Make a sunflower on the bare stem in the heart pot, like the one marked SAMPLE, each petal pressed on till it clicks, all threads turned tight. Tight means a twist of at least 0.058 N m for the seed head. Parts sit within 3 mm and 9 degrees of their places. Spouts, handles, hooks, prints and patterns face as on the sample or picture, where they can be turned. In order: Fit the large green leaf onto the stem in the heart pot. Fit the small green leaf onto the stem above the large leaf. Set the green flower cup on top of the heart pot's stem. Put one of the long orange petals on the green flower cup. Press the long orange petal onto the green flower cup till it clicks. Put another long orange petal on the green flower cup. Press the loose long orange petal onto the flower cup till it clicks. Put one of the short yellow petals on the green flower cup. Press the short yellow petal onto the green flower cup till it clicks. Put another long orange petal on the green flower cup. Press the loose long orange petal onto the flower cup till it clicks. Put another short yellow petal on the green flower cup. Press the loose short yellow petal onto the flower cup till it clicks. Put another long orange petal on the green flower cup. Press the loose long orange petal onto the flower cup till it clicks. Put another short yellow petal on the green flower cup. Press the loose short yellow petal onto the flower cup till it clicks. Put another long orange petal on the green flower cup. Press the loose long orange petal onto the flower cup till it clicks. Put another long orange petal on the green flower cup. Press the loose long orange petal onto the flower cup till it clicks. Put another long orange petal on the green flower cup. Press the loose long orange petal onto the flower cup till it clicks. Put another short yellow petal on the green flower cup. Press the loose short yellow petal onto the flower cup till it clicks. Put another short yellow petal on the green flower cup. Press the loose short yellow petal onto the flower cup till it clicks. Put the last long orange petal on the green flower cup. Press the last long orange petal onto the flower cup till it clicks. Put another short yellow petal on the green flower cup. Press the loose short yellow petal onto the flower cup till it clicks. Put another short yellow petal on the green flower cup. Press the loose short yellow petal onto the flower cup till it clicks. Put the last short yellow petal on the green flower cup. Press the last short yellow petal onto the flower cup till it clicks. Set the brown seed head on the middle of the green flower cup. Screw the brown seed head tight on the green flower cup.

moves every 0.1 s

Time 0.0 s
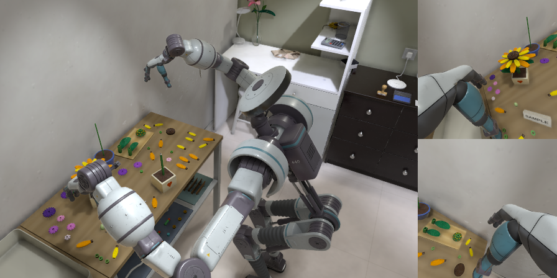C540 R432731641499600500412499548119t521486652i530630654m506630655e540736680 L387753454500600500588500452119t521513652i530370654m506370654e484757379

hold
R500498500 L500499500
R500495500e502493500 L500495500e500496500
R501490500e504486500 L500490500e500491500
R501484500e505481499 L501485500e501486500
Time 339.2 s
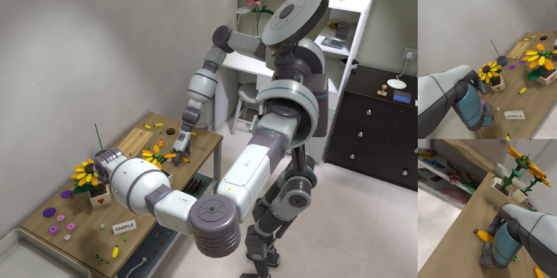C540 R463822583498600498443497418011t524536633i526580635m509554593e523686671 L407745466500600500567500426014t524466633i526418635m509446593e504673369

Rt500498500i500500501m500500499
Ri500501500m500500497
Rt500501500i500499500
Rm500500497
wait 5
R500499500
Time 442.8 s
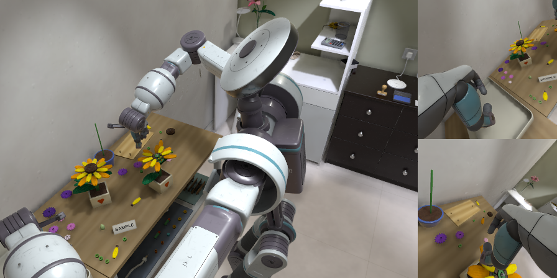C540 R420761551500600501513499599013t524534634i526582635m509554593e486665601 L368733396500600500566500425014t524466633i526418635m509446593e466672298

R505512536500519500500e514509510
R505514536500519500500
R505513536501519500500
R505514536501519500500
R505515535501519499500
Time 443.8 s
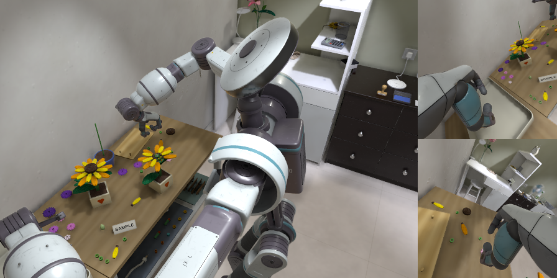C540 R426778589502600501574498567013t524534634i526582635m509554593e498677609 L368733396500600500566500425014t524466633i526418635m509446593e466672298

R504522531501519500500
R504524530500519500500
R504525529500519500500
R504528527501519500500
R503530524501519500500
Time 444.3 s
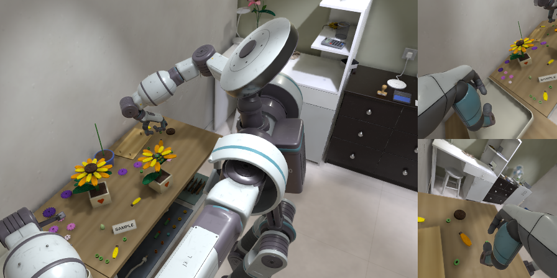C540 R428792604503600501593497537013t524534634i526582635m509554593e499685609 L368733396500600500566500425014t524466633i526418635m509446593e466672298

R503532520501519500500
R503534517500518500500
R502532512500516500500
R501529507500514501500
R500521503501511501500
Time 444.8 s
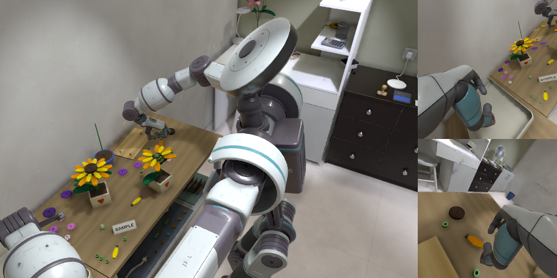C540 R430808611503600500600497507013t524534634i526582635m509554593e495697605 L368733396500600500566500425014t524466633i526418635m509446593e466672298

R501513502501507500500
R500506500
hold
hold
hold
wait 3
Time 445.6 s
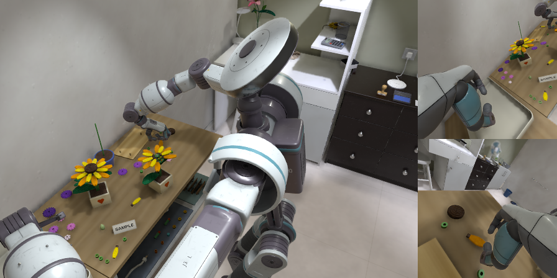C540 R430811611503600500600497503013t524534634i526582635m509554593e495700603 L368733396500600500566500425014t524466633i526418635m509446593e466672298

R500504501t501497499i500503500
R500508502
R501515504500499500500t500498500i500502500e496505496
R501519505e495507494
R501518504500499500500
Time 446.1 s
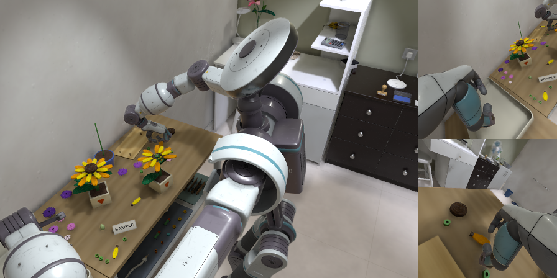C540 R430816613503600500600497504017t524532633i526585635m509554593e493702602 L368733396500600500566500425014t524466633i526418635m509446593e466672298

R501514502
R501511501
R501509500
R500505500
hold
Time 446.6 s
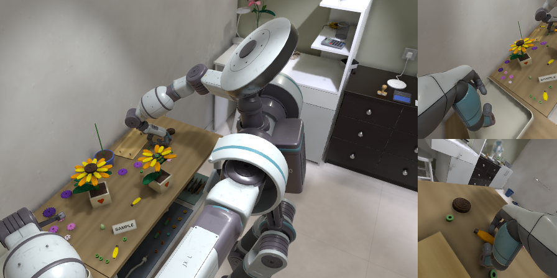C540 R430821613503600500600497504017t524532633i526585635m509554593e492705600 L368733396500600500566500425014t524466633i526418635m509446593e466672298

hold
Rt500503500i500497500
Rt500505500i500495500
hold
Ri500495500
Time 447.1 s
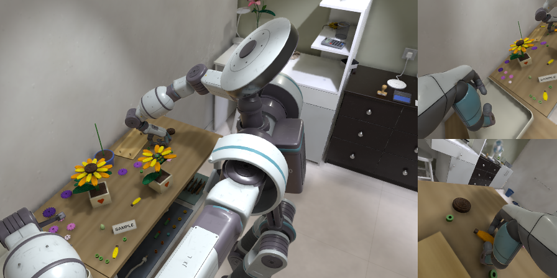C540 R430822613503600500600497504011t524536633i526581635m509554593e492705600 L368733396500600500566500425014t524466633i526418635m509446593e466672298

Rt500499500i500499500
Rt500498500m500500499
Rm500500497
Rt500499500i500499500
Rm500500497
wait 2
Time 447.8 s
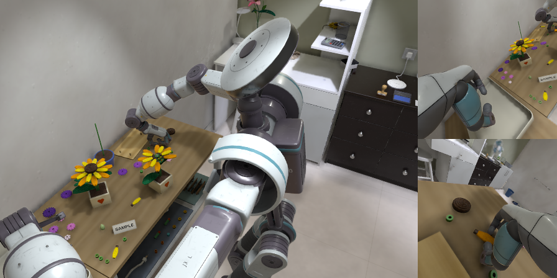C540 R430822613503600500600497504011t524535632i526579635m509554589e492706600 L368733396500600500566500425014t524466633i526418635m509446593e466672298

hold
R499500500
R499497500
R500493500
R500489500t500501500m500500499
R501485500
R500480500i500499500
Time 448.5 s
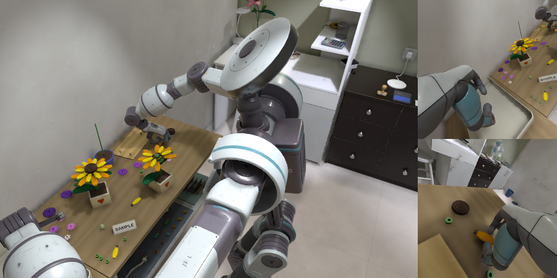C540 R430817613503600500600497504011t524535633i526579635m509554588e493703601 L368733396500600500566500425014t524466633i526418635m509446593e466672298

R500480500
R500485500
R501493500
Ri500499500
hold
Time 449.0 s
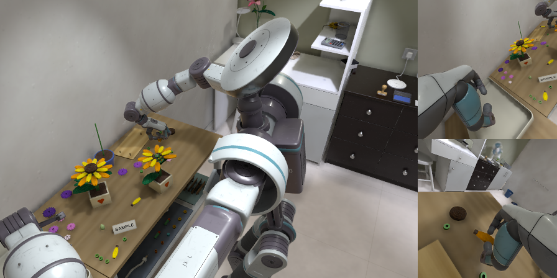C540 R430811613503600500600497504011t524535633i526579635m509554588e495699604 L368733396500600500566500425014t524466633i526418635m509446593e466672298

hold
R500495500500498500500t500501500
R500488499500497500500i500498499
R501478496500496500500
R503471490499494500500
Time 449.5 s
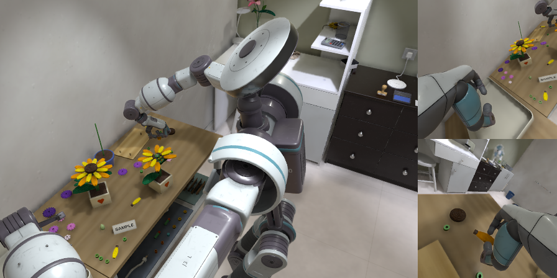C540 R430806613503600500600497508010t524535633i526578635m509554588e496696605 L368733396500600500566500425014t524466633i526418635m509446593e466672298

R505463483499492500500i500499500
R506459475499490500500
R507458469499489499500e510474509
R508460464499489499500
R509463461499489499500
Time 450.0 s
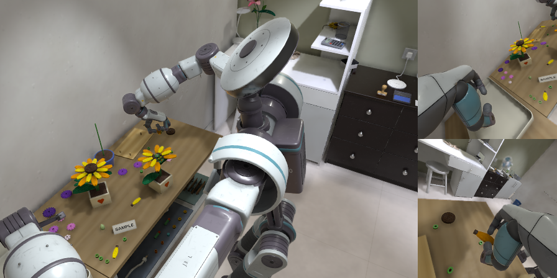C540 R434785599502600500596498526010t524536633i526578635m509554588e503683611 L368733396500600500566500425014t524466633i526418635m509446593e466671298

R509466459499489499500e501477502
R510468457499490499500e495472499
R510469455499490499500e493474497
R511472454498489498500e488472494
R511474453498489498500e486474492
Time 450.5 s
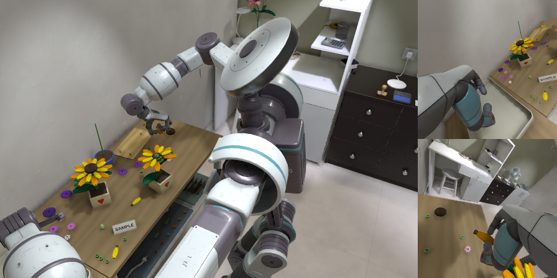C540 R439768576502600499589498545010t524536633i526578635m509554588e502670611 L368733396500600500566500425014t524466633i526418635m509446593e466671298

R511476452499489498500e485482491
R511478451499489499500e481480488
R511481450499489499500e476475484
R512484449499489498500e475481483
R512488447499490498500e473490481
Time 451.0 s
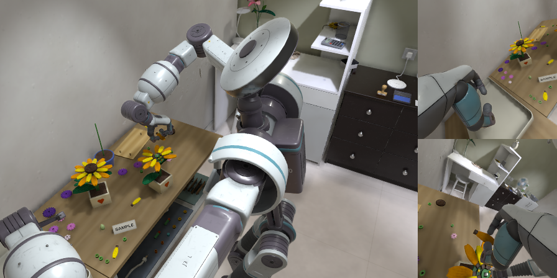C540 R445757550504600500578497563010t524536633i526578635m509554588e491659604 L368733396500600500566500425014t524466633i526418635m509446593e466671298

R512495447498490498500e471497479
R511504451498490499500
R510514456499490499500
R507523469499491499500
R503527482499493499500
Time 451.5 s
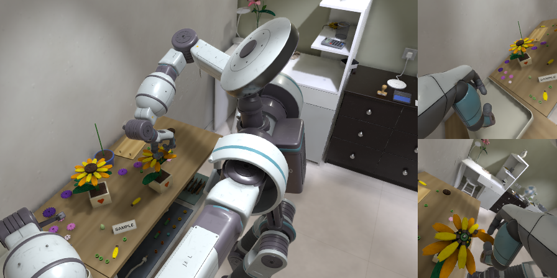C540 R451760526505600500565497576010t524536633i526578635m509554588e476661593 L368733396500600500566500425014t524466633i526418635m509446593e466671298

R501523492499496500500
R501516498499498500500
R501508501
R502505501
R501503501
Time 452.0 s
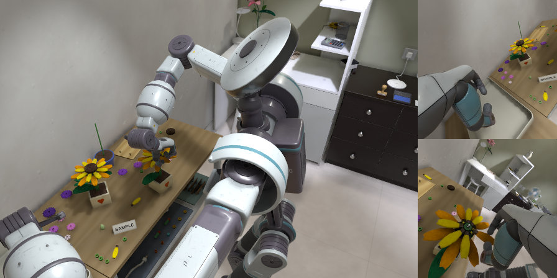C540 R452768524506600499562497578010t524536633i526578635m509554588e474666591 L368733396500600500566500425014t524466633i526418635m509446593e466671298

R501502501
hold
R501501500
hold
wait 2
R500501500
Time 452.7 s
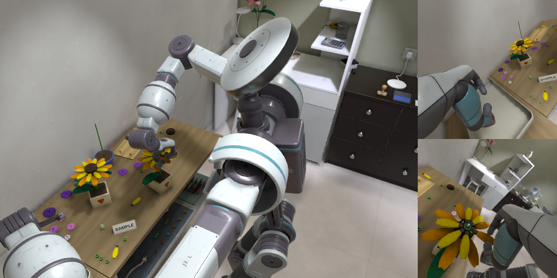C540 R452769524506600499562497578010t524536633i526578635m509554588e474667591 L368733396500600500566500425014t524466633i526418635m509446593e466671298

R501503500500501500500e499499499
R502505500500502500500
R502505500
R502505500500501500500
R501505500
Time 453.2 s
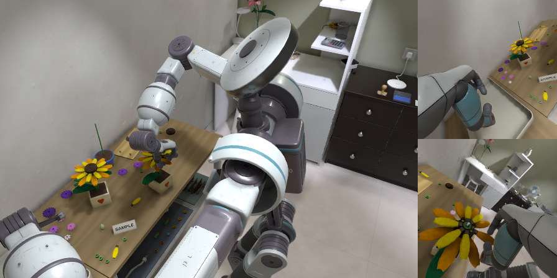C540 R453771524506600499564497577010t524536633i526578635m509554588e474668591 L368733396500600500566500425014t524466633i526418635m509446593e466671298

R500505500
R500505500
hold
hold
hold
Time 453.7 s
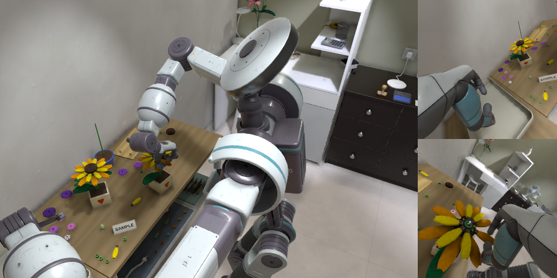C540 R453773524506600499564497577010t524536633i526578635m509554588e473669591 L368733396500600500566500425014t524466633i526418635m509446593e466671298

R500501500
R501503501
hold
hold
hold
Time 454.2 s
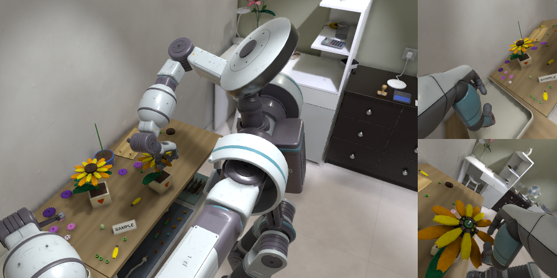C540 R453774525506600499564497577010t524536633i526578635m509554588e473669591 L368733396500600500566500425014t524466633i526418635m509446593e466671298

hold
R501500501
R502500502
R502500502
R501501502499500499500
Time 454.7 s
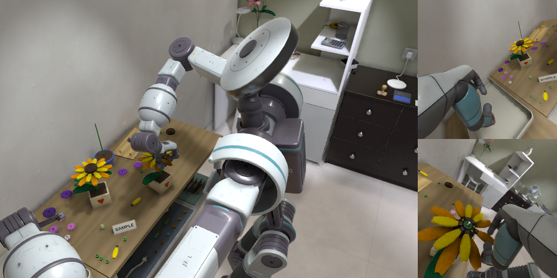C540 R454774525506600499564497577010t524536633i526578635m509554588e474669591 L368733396500600500566500425014t524466633i526418635m509446593e466671298

hold
R499501500
R498500499500500499500
R499500499499500499500
R500501499
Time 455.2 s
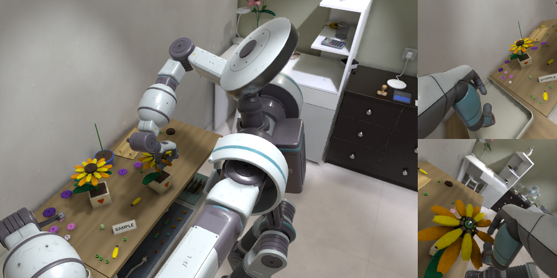C540 R453774525508600497564497577010t524536633i526578635m509554588e474670592 L368733396500600500566500425014t524466633i526418635m509446593e466671298

R501501500499500499500
hold
hold
Rt500501500
hold
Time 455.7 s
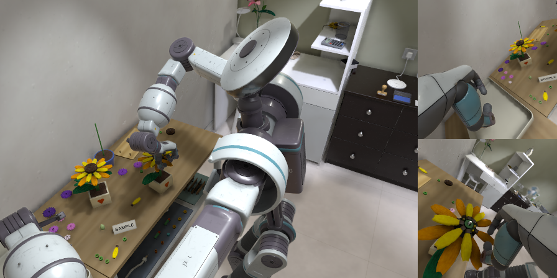C540 R454774525508600497564497577010t524536633i526578635m509554588e475670592 L368733396500600500566500425014t524466633i526418635m509446593e466671298

hold
hold
Rt500500499i500499500
Rt500499500i500501500
hold
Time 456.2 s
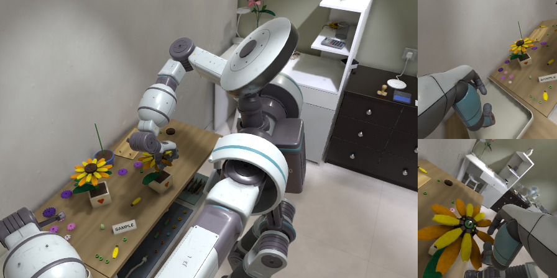C540 R454774525508600496564497577011t524535633i526578635m509554588e475670592 L368733396500600500566500425014t524466633i526418635m509446593e466671298

Rt500498500i500502500
Rt500498500i500502500
Rt500496500i499504500
hold
hold
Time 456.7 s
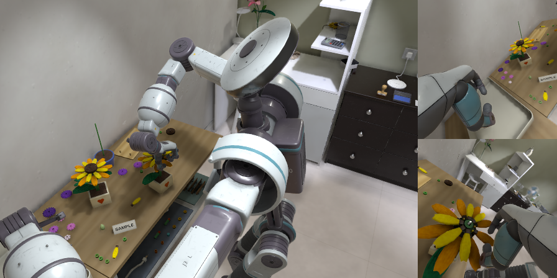C540 R454774525508600497564497577017t524531633i526583635m509554588e475670592 L368733396500600500566500425014t524466633i526418635m509446593e466671298

Ri500501500
R500497500
R500492501
R500487501i500501500m500500502
R500486500t500501500m500500503
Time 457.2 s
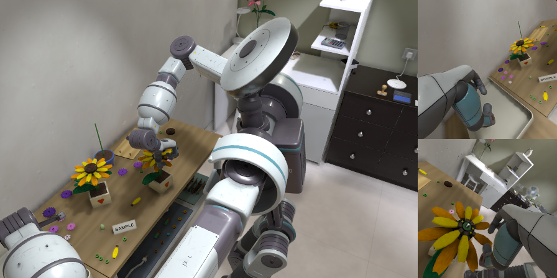C540 R454770525508600496564497577018t524531633i526584635m509554589e475668593 L368733396500600500566500425014t524466633i526418635m509446593e466671298

R500489500i500501500m500500504
R500495500
Rm500500502
hold
hold
R497499500500500501500t500497500i499504500
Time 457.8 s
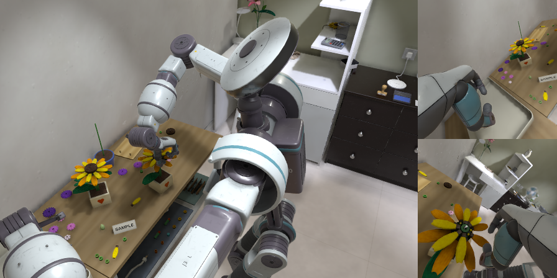C540 R454768525508600497564497577017t524531633i526584635m509554593e476667593 L368733396500600500566500425014t524466633i526418635m509446593e466671298

R494498500499500502500t500493501i499507500
R492497499499499502500t500490504i498510503
R492498499499499503500t496490510i497510509
R491498499499499503500t497493509i498508510
R492497499499500503500
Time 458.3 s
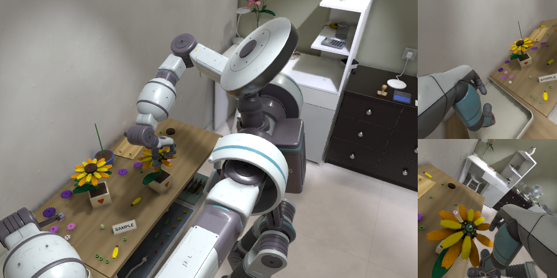C540 R450767525504600495563501578036t521519642i522598644m509554593e476666593 L368733396500600500566500425014t524466633i526418635m509446593e466671298

R495498499t499499502
Re499496499
Rt501500501
R499499499t502499501
R496499499499499501500
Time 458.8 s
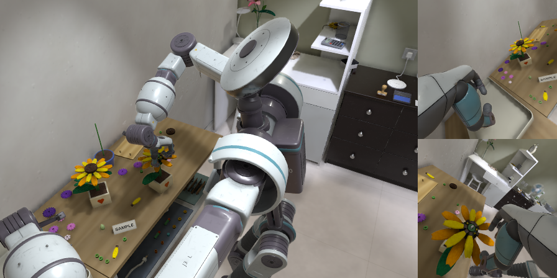C540 R448767524503600495563503578038t521518644i522599646m509554593e476665593 L368733396500600500566500425014t524466633i526418635m509446593e466671298

R493498499499499503500
R492497499499499503500
R491497499499500503500
R491497499499500503500
R491498499499499503500
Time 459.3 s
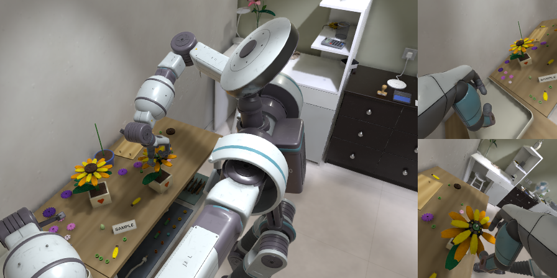C540 R444765524498600493562507578039t522517645i522599646m509554593e476664593 L368733396500600500566500425014t524466633i526418635m509446593e466671298

R491498499498499503500
R491498499498499503500
R493500499499500503500
R494503499500500502500
R497508500
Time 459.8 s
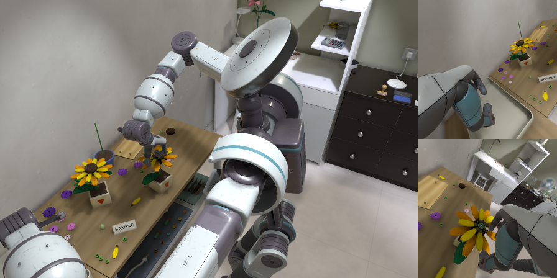C540 R439765523493599491561512579039t522517645i522599646m509554593e476664593 L368733396500600500566500425014t524466633i526418635m509446593e466671298

R499510500
R500510501
R501508502
R501508502499500501500i500501501
R501510501
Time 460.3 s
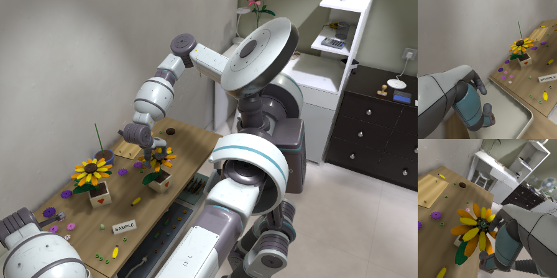C540 R439769524493599491561512579038t522517645i522597645m509554593e476666593 L368733396500600500566500425014t524466633i526418635m509446593e466671298

hold
Ri499504502
hold
Ri499505503
Ri499506503
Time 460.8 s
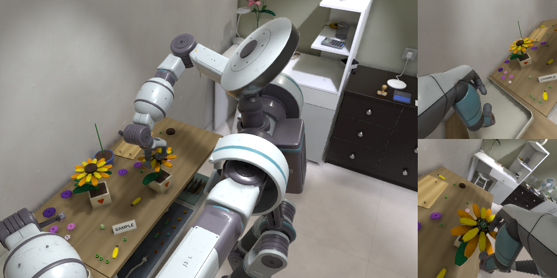C540 R439769524493599492561510579038t522517645i522597645m509554593e475666592 L368733396500600500566500425014t524466633i526418635m509446593e466671298

R500504500
R500498500i499507503
R500488500
R500479501i499506502e507485504
R500478501i500499499
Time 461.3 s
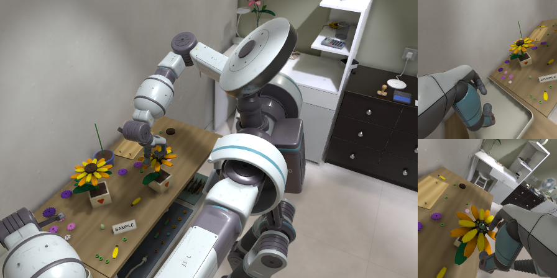C540 R439764524493599491561512579041t522517645i521603648m509554593e477663594 L368733396500600500566500425014t524466633i526418635m509446593e466672298

R501484499i501496498
R501493499
hold
hold
hold
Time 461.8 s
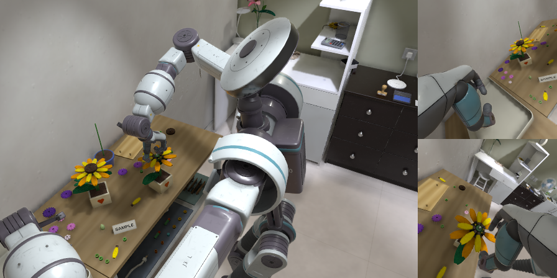C540 R439760524492599490560513579039t522517645i522599646m509554593e478660594 L368733396500600500566500425014t524466633i526418635m509446593e466671298

hold
hold
Rt500499501i500501501
Rt500493505i499508506
Rt503483508i499519508
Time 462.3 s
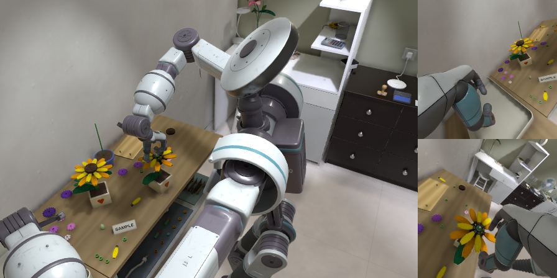C540 R439760524492599490560513579043t522515646i522602648m509554593e478660594 L368733396500600500566500425014t524466633i526418635m509446593e466671298

Rt498476506i499521506
Rt499479502i501517501
Rt501487500i501510499
Rt500493499i500506498
Ri500503499
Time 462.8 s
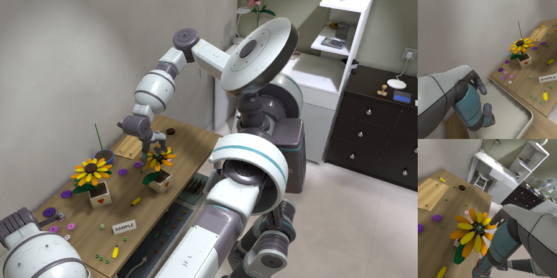C540 R439760524492599490560513579083t523488652i522629653m509554593e478660594 L368733396500600500566500425014t524466633i526418635m509446593e466671298

hold
hold
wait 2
R500495501500498500500t499508502i499496501
R499490503501496500500t499512502i499493501
R497483511501494499500t500514501i500491500
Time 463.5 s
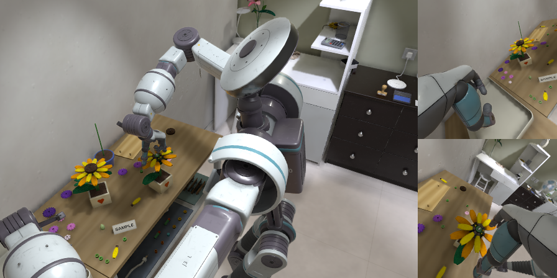C540 R439757524492599490558512580074t521493653i521620656m509554593e479659595 L368733396500600500566500425014t524466633i526418635m509446593e466671298

R494481520500492499500t500512500i500492499
R490486535500488500500t500509499
R488495547501486500500t500509500i500495499e528491519
R487503553502485499500t500505500e529495520
R485508553502484500500t500505500i500496500e529499519
